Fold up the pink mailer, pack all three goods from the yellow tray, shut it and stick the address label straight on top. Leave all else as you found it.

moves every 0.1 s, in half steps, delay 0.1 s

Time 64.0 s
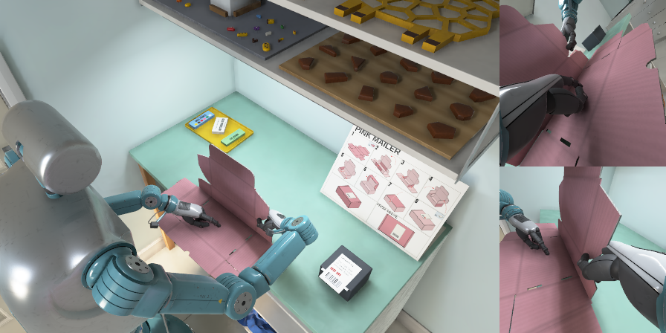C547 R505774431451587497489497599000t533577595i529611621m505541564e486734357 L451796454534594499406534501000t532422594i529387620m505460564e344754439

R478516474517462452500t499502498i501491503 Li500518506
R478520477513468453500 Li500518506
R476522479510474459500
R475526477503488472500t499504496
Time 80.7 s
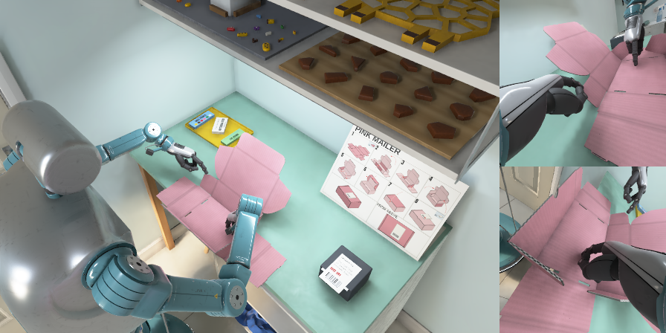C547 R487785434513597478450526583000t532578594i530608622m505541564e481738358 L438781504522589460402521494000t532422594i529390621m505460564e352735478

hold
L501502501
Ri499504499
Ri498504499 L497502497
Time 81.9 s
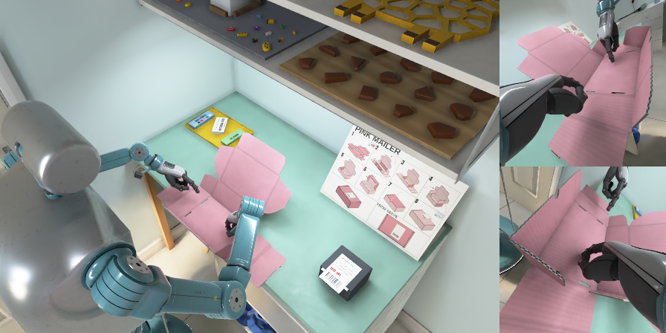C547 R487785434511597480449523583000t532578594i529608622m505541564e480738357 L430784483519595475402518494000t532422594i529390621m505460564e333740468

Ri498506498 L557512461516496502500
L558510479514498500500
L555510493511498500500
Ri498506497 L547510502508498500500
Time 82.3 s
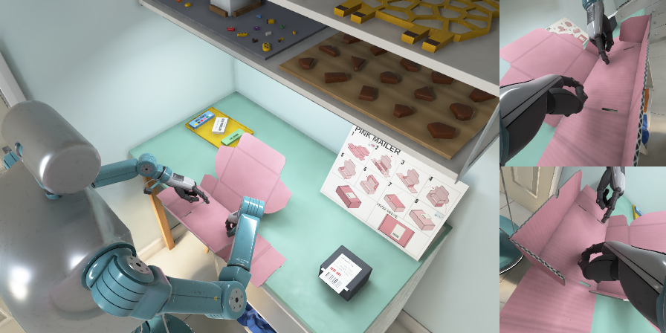C547 R487785434511597480449523583000t532578594i529609622m505541564e481738357 L441786474518597487402517493000t532422594i529390621m505460564e340745463

Ri499507497 L527506504
L503504503
Ri498505498 L473504501494502500500
L449504502489502500500
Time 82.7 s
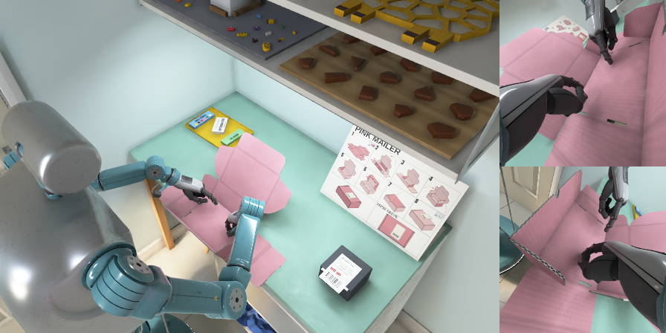C547 R487786434511597480449523583000t532578594i529609621m505541564e481738357 L447787474518598491402518493000t532422594i529390621m505460564e345746462

L442506512487502498500
Ri498505499 L449504522487502498500
L460504528489502500500
Ri499505499 L470504532489502500500
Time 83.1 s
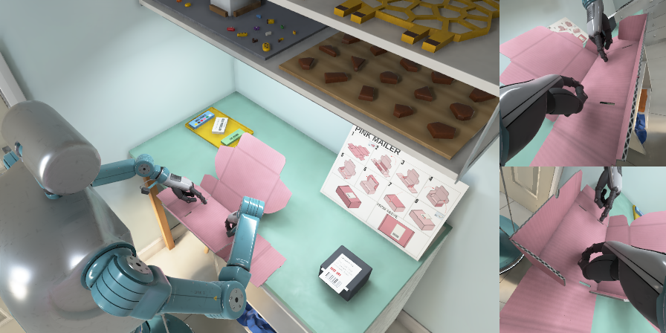C547 R487786434511597480449523583000t532578594i528609621m505541564e480738357 L436788475519597482402518493000t532422594i529390621m505460564e335743464

Ri499507498 L476504535489502500500
L480502534492502500500
L490502521494500500500
Ri499508497 L497502508497500500500
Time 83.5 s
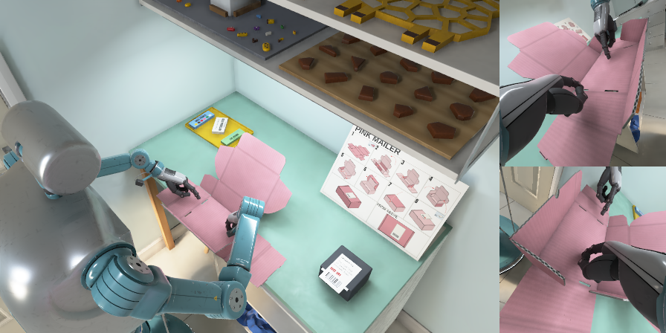C547 R487785434511597480449523583000t532578594i529609622m505541564e481738357 L430788482519595475402518493000t532422594i529390621m505460564e332740468

hold
hold
hold
hold
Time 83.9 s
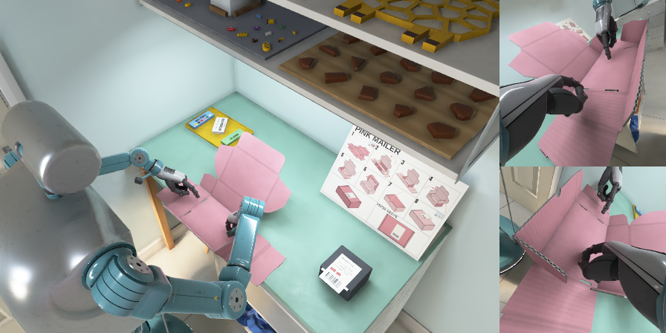C547 R487786434511597480449523583000t532578594i529613621m505541564e481738357 L430788483519595474402518493000t532422594i529390621m505460564e332739468

R499520499i499503498
L501504504
hold
Ri499502499
hold
Ri499501500
L490494518500502500500
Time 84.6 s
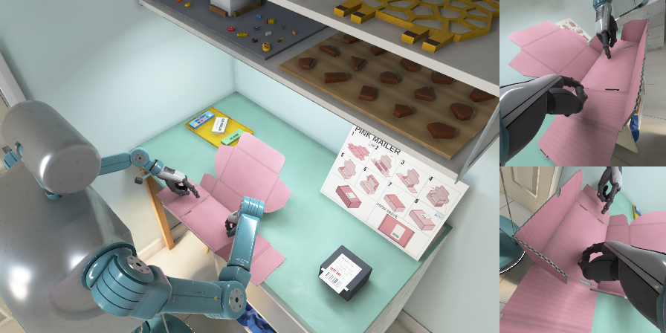C547 R487786434511597480449523583000t532578594i529613620m505541564e480739357 L430789483519595474402518493000t532422594i529390621m505460564e332739468

Ri499500500 L470486544501504499500
L461482572499506496500
Ri499500500 L465482590492506497500
Ri499499500 L491488599486502497500
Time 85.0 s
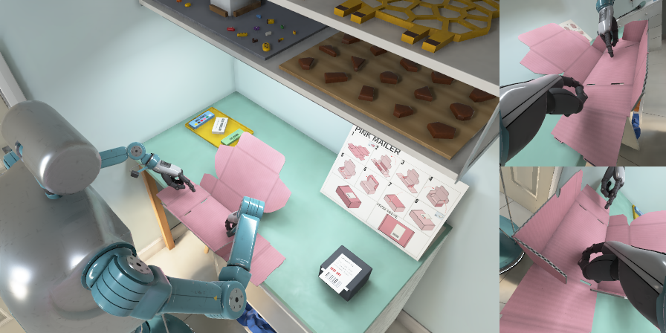C547 R487786434511597480449523583000t532578594i529612620m505541564e480739357 L424786491520595474402519496000t532422594i529390621m505460564e330736471

Ri499499501 L520498601482500498500
L552506578482500498500
Ri500499501 L574510547489500500500
Ri499499501 L573510509496500501500
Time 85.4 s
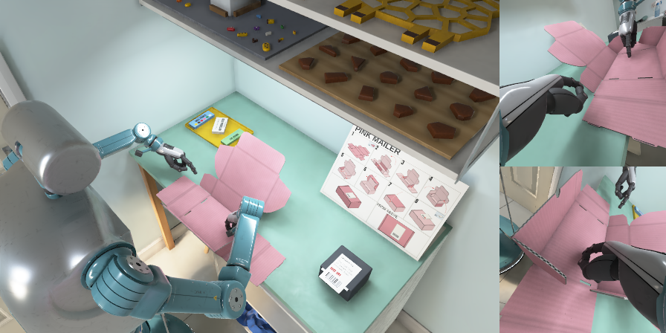C547 R487786435511597480449523583000t532578594i529611621m505541564e480739357 L427784510522590462402521494000t532422594i529390621m505460564e347733479

Ri499498501 L560504478
L536502471
Ri499499500 L516502485
hold
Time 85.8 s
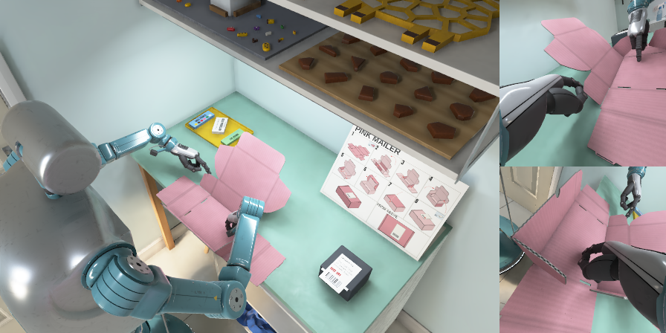C547 R487786435511597480449523583000t532578594i529611621m505541564e480739357 L440785508521589460402521494000t532422594i529390621m505460564e358733480

Ri499498501 L501502501
hold
Ri499497501 L487498490501502499500
L471492473503506497500
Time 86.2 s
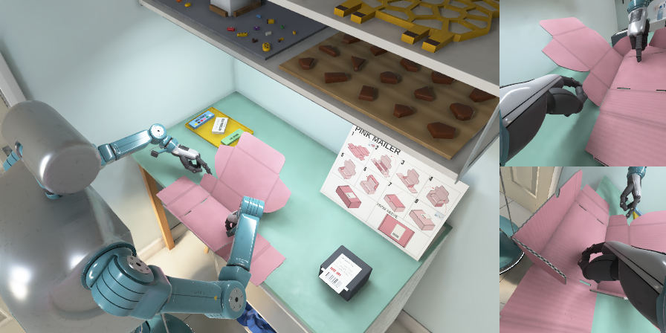C547 R487786435511597480449523583000t532578594i529611621m505541564e480739357 L440785507521589461402521494000t532422594i529390621m505460564e358733479

L458492457506506497500
Ri499497501 L454492450507502499500
L461498440508498503500i500502501
L471506433513494507500
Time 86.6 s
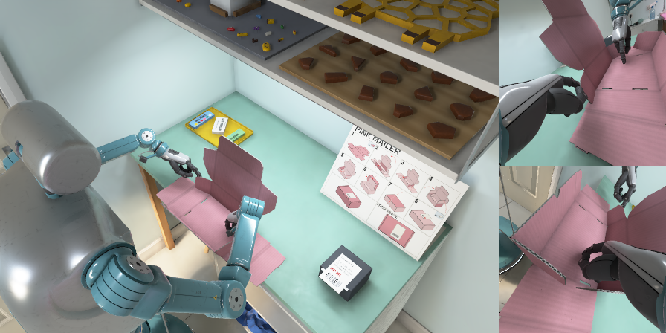C547 R487786435511597480449523583000t532578594i529611621m505541564e480739357 L431783498522591465403522497000t532422594i529389621m505460564e344736476

Ri499497502 L488510428514494509500
L506510427513494507500
Ri499496502 L526510435514494506500i501502500
L544512445517496503500
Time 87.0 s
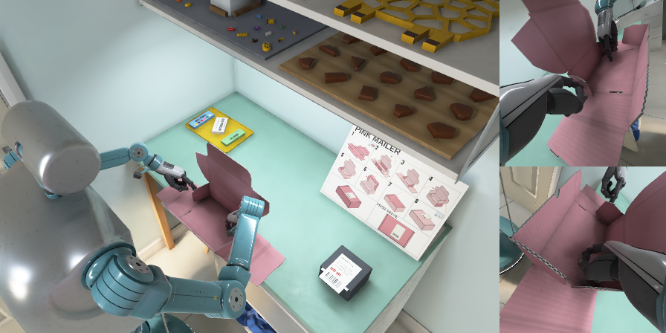C547 R487786435511597480449523583000t532578594i529610621m505541564e480739357 L430785483518595476402517494000t532422594i528391622m505460564e331737470

Ri499497501 L554512461516498502500i502500500
Ri499497501 L555510476513498499500
Ri499496501 L552508491511500500500
L547510499510500502500i500499499
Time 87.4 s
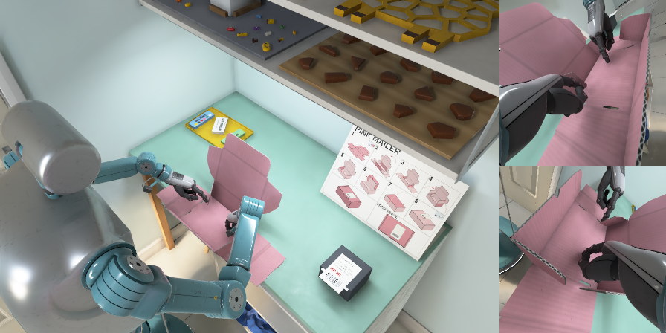C547 R487786435511597480449523583000t532578594i529610621m505541564e480739357 L440787476518597486402517494000t532422594i529392622m505460564e338742466

L534506503
L514504503503500500500i500498499
L487504501499500499500i500499500
L459504501492500500500
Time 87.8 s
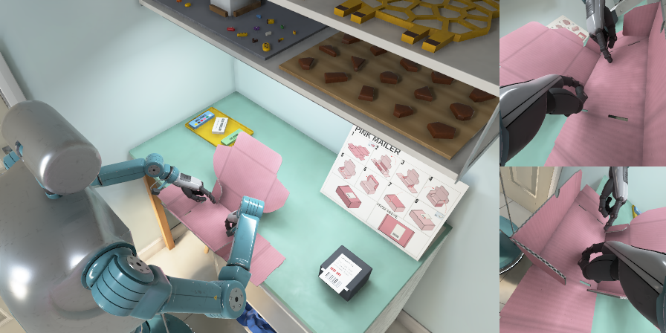C547 R487786435511597480449523583000t532578594i529610621m505541564e480739357 L446788476518598490402517494000t532422594i529391621m505460564e344744465

L445504507489502500500i500499500
L445506515486502500500
Ri498495502 L455504525487502498500i499499500
L466502531489502500500
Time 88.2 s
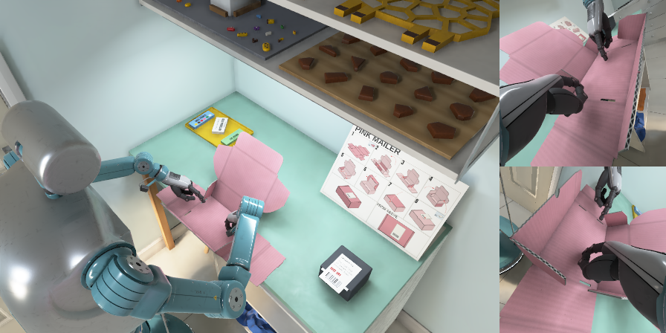C547 R486786435511597480449523583000t532578594i529610621m505541564e480739357 L434788478518597482402517494000t532422594i529390621m505460564e335741467

L473502535489502500500
L477504537489502500500
L486502528
hold
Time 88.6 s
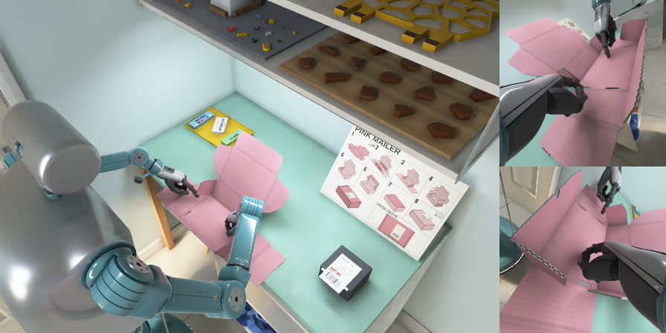C547 R486786435511597480449523583000t532578594i529610621m505541564e480739357 L428789484518595474402517494000t532422594i528390621m505460564e331738470

Ri499495502 L500502503
hold
hold
Le507514485
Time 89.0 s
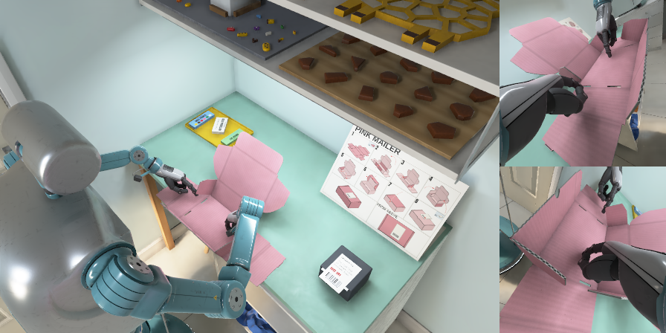C547 R486786435511597480449523583000t532578594i529610621m505541564e480739357 L428788485518595474402517494000t532422594i528390621m505460564e331737471

Le514532463
Le525542451
Le532542444
Ri499495503 Le537538444
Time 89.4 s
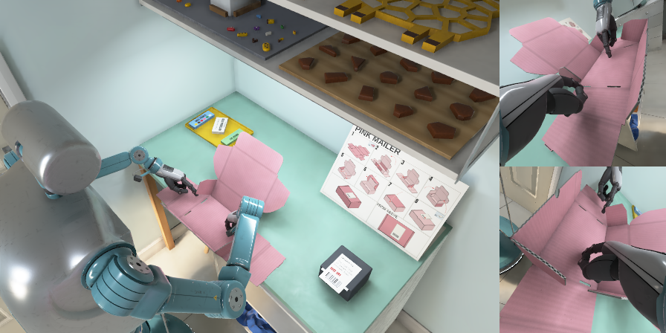C547 R486786435511597480449522583000t532578594i529610621m505541564e480739357 L428788485518595474402517494000t532422594i528390621m505460564e334743464

Le544536445
Le549532447
Le554526447
Le558520451
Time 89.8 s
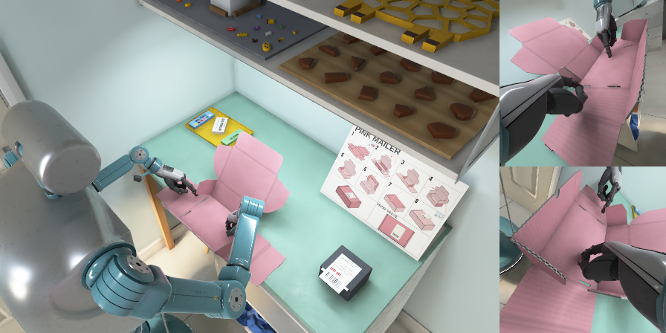C547 R487786435511597480449522583000t532578594i529610622m505541564e480738357 L428789485519595474402518494000t532422594i528390621m505460564e343750452

Le543512466
Ri498496501
hold
hold
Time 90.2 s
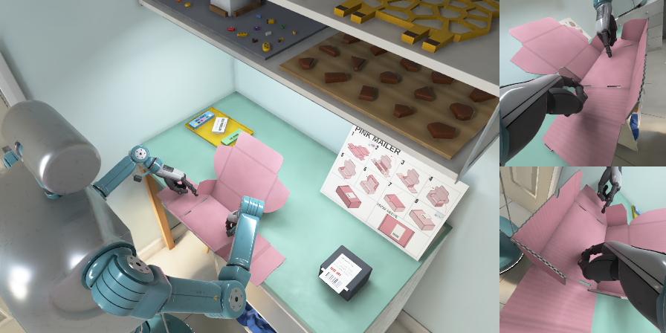C547 R487786435511597480449522583000t532578594i529610622m505541564e480738357 L428789485518595474402517494000t532422594i528390621m505460564e351753445

Ri499497501
Ri499497500 L496500501
Ri499497500 L470492501509504497500e455498502
L441482499517506495500e422496495
Ri498495501 L417476495523506492500
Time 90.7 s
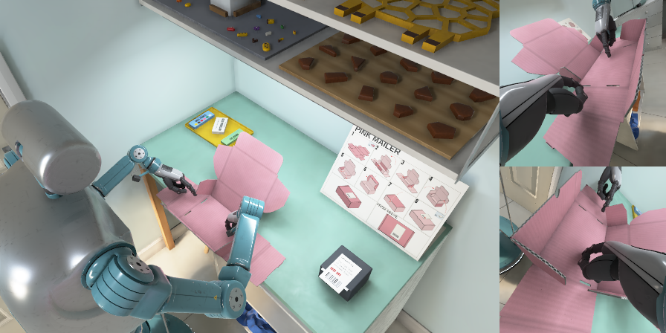C547 R487786435511597480449522583000t532578594i529610621m505541564e480738357 L425788485519595476402518496000t532422594i528390621m505460564e347753445

Ri498494502 L404476491521506490500
L401478485521506490500
L404482476520506492500
L417490455514504494500e431478424
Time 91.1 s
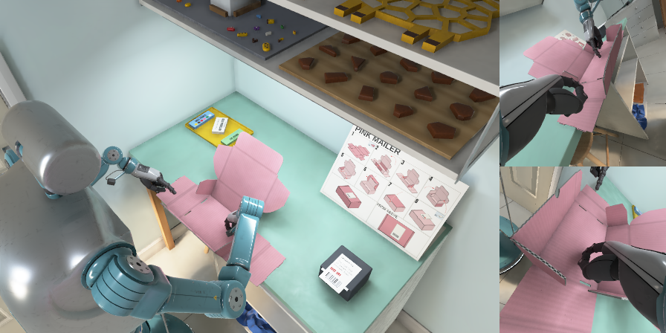C547 R486786435511597480449523583000t532578594i529610620m505541564e480739358 L406782484524597492403525503000t532422594i528390621m505460564e327751437

Ri499494502 L440496436506504497500e450478417
L496502436e486492438
L549508452500500503500e523510472
L571506489500502506500e544524516
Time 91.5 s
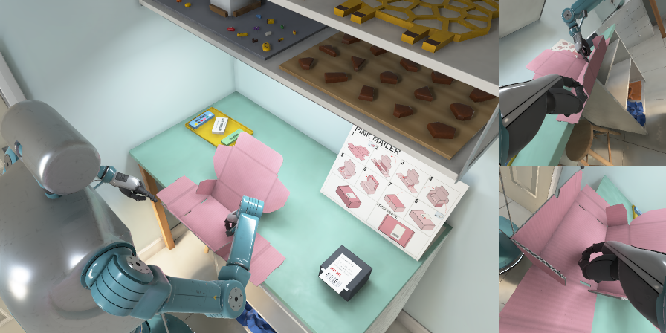C547 R486786435511597480449523583000t532578594i528610620m505541564e480738358 L395781472527596498404527508000t532422594i528390621m505460564e317747422

Ri500494503 L573508521500504511500e555526553
L577518533500512517500e566524578
Ri502500501 L580518533503518520500i504499499e571518587
Ri503501500 L575508519503520520500i502499499e571510578
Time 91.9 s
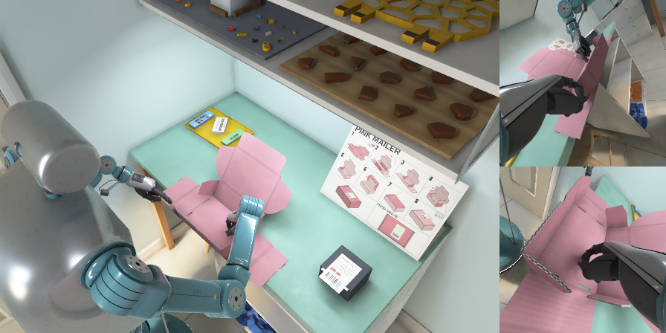C547 R487785435511597480450523584000t532578594i526603623m505541564e480738358 L409782474523597497403523511000t532422594i528391622m505460564e328752430

Ri503502500 L574506501504522518500i502498499e572504561
Ri503503500 L568508478506526517500
Ri503504499 L557508461505530517500
Ri503504499 L536508454504530516500
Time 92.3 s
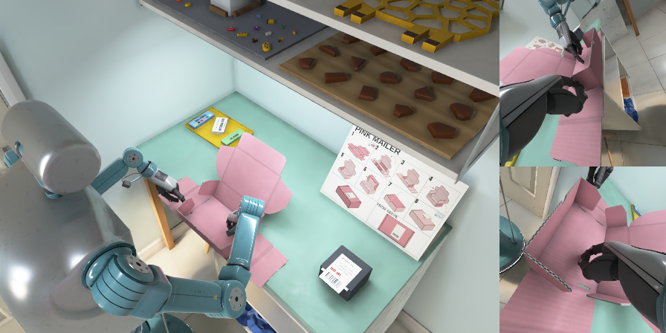C547 R487785435511597480450523584000t532578594i527604623m505541564e480738357 L424784474509600497404509528000t532422594i530391621m505460564e343753444

L519506456504524513500i500498499
Ri504505498 L507504473503514506500
L501502496500502500500
Ri504506498 L493508527497488494500i500499500
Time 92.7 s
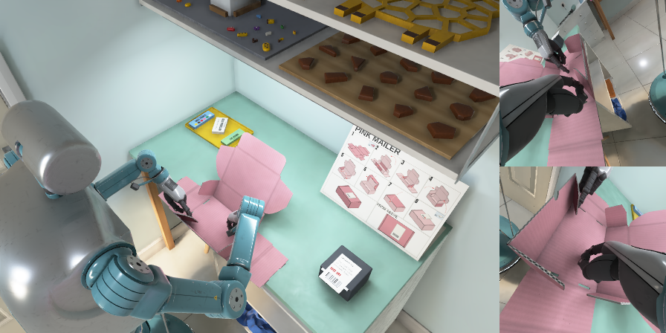C547 R487785435511597480450523584000t532578594i527605623m505541564e480738357 L429785466499600500410499544000t532422594i529389621m505460564e348753447

Ri504508497 L484512549494474489500
Ri504509497 L471510551494472486500i499501501
L464508538496476487500e462504473
Ri505509496 L460508528497480489500
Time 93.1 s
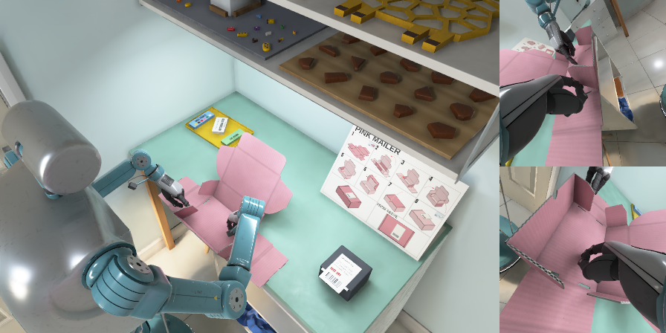C547 R488785435512597480450523584000t532578594i528606623m505541564e480738357 L426786473507600497405507531000t532422594i529389621m505460564e344753445

L462508521499484490500i500501500
L476506512
Ri505510496 L491502506499498499500
Ri504509496
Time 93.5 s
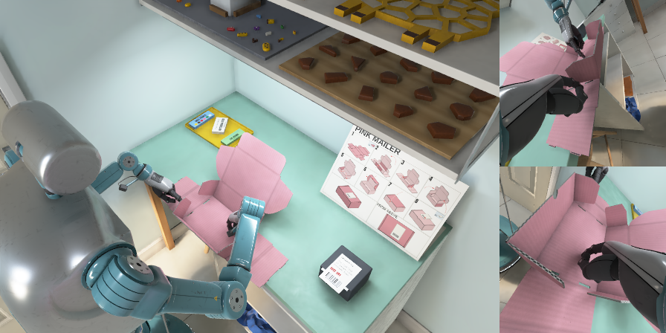C547 R488785435512597480450523584000t532578594i529608622m505541564e481738357 L418787477514599497403514520000t532422594i529390621m505460564e337753440

L501502501
L501498501500498500500
L500474508500492500500
L501446513501482501500
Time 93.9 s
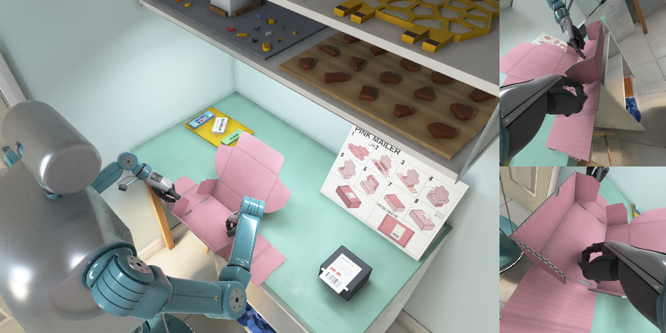C547 R487786435511597480450523584000t532578594i530612620m505541564e480739357 L418787477514599497403514519000t532422594i529390621m505460564e337753440

L511428503500470503500e517506486
Ri502505498 L524424482500458506500e533510473
L539430462498452510500e533508482
Ri502504499 L549438450498448510500e533504499
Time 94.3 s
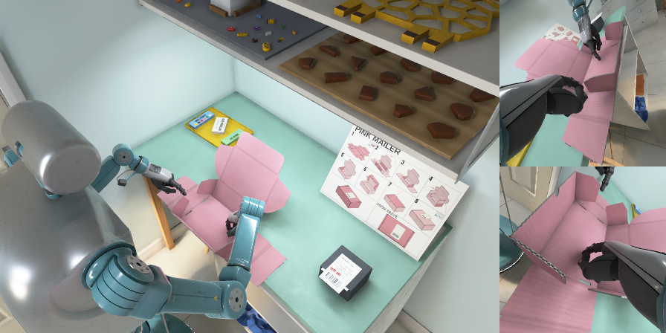C547 R487786435511597480450523584000t532578594i530612620m505541564e480738357 L421773477512599500401512498000t532422594i529390621m505460564e340754438

Ri501503499 L556452443497448508500e544504510
Ri501502499 L561466437496452510500e562504515
Ri501503499 L567482434494456511500e573500518
Ri501502499 L570494434493460510500e580494519
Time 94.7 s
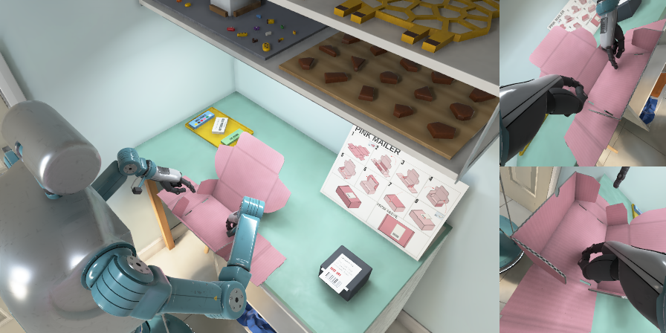C547 R487786435511597480450523584000t532578594i529612621m505541564e480739357 L432762464504600501408504462000t532422594i529390621m505460564e350755439

L569500436493462510500e588490512
Ri501503499 L566502438493464510500e591488487
Ri501502500 L557502447493470510500e579488470
Ri501502500 L544502457493478507500e561488477
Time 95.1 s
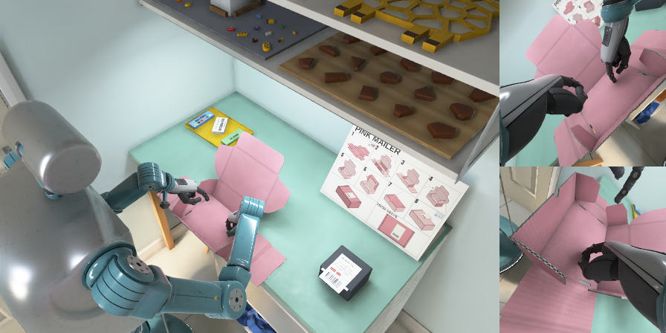C547 R487786435511597480450523583000t532578594i529611621m505541564e480739357 L446761450496600497422495437000t532422594i529390621m505460564e368753440

Ri501504498 L524502479497488503500e533492490
Ri501501499 L507500496e510496499
Ri501502499 L501500501
Ri501503498
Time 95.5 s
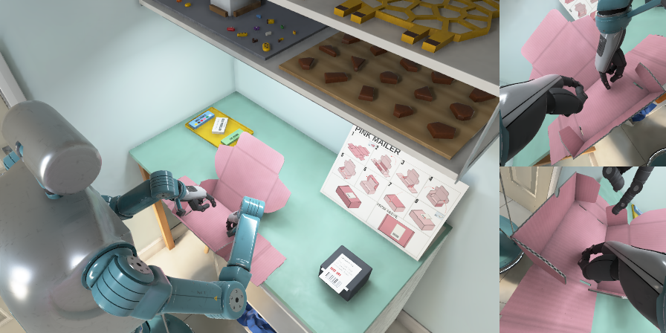C547 R487786435511597480450523583000t532578594i529612621m505541564e480738357 L451761444494600494430491429000t532422594i529390621m505460564e377751437

hold
hold
Ri501500499 Lt500502502m500500501
Ri501500500 Lt499515515i498501501m500502511
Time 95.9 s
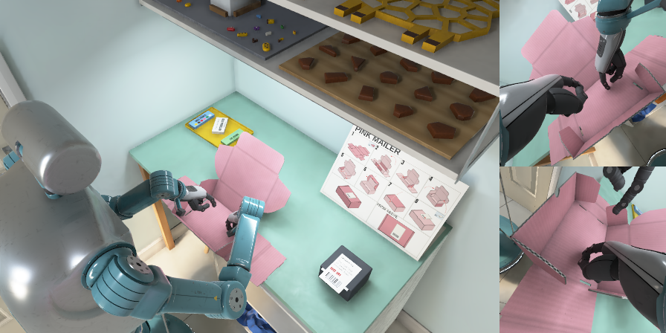C547 R487786435511597480450523583000t532578594i529612620m505541564e480738357 L452761444494600494430491430000t532422594i529390621m505460564e377751437

Lt494547531i495503502m500490541
Ri501500500 Lt489573529i493506504m499459557
Ri501500500 Lt486573515i494505503m499435548
Ri501499501 Lt487550499i497502501m499443522
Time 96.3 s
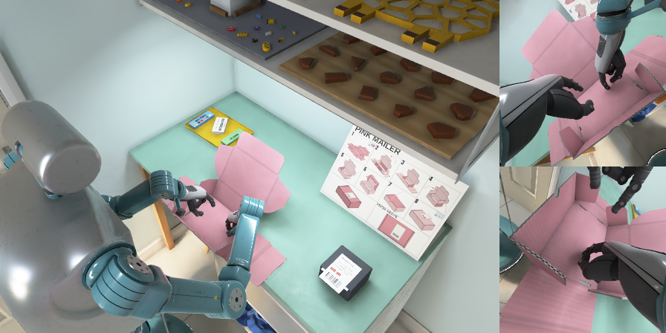C547 R487786435511597480450523583000t532578594i529611620m505541564e480738357 L452761444494600494430492430023t528461624i524392623m505453603e377751437

Ri501499501 Lt492525495
Lm500488499
L501502501
Ri501499501
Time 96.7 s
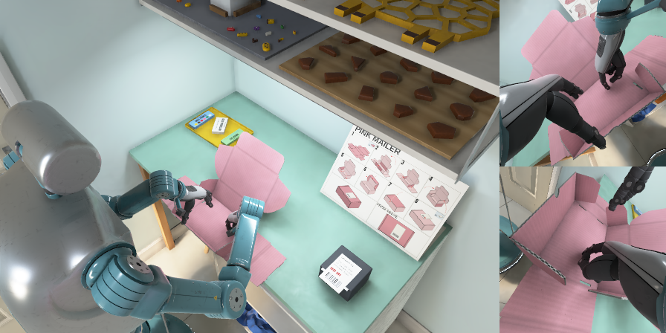C547 R487786435511597480450523583000t532578594i529611621m505541564e480738357 L451761444494600494430491430096t515510624i521397625m504396625e377751437

L501510501499500501500
L503538497493500507500e494500517
L506566494489500511500e490500518
L506582494487498513500e490502501
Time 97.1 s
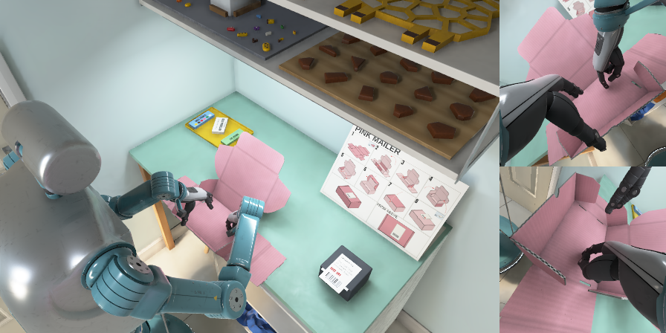C547 R487786435511597480450523584000t532578594i529611621m505541564e480739357 L452765443492599492430489430096t515512623i521398625m504394626e376751438

L509580494486500514500e496502496
L518558507486500511500e513494516
L527532521489500508500e525484534
L529516530491500508500e532478541
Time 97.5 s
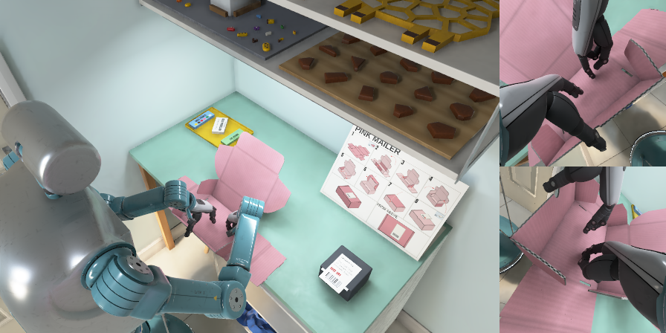C547 R487786435511597480450523584000t532578594i529611622m505541564e480739357 L453780442482597482432475431096t515512623i521398625m504394626e376751440

Ri500499500 L528512529493500507500e531476540
L517522520494500506500e517482534
Ri501499499 L507528510496500504500t500494502e504490527
Ri501498500 L499522504497500503500t500493503
